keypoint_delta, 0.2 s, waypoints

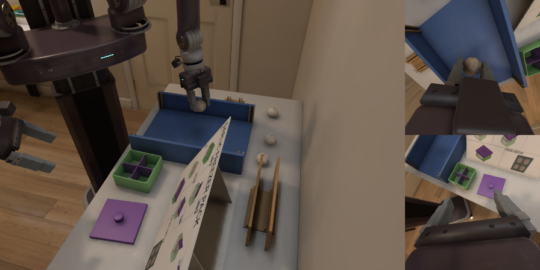R -387 506 513, 64 73 24, 32 4 -95, 94. L -19 588 813, 12 98 -14, -82 2 -57, 42. Base. Camera 751, -1 67 75, 100 2 0

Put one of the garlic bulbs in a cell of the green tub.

R500500500500500500500500500 L477500442489499507488501476 B500500500
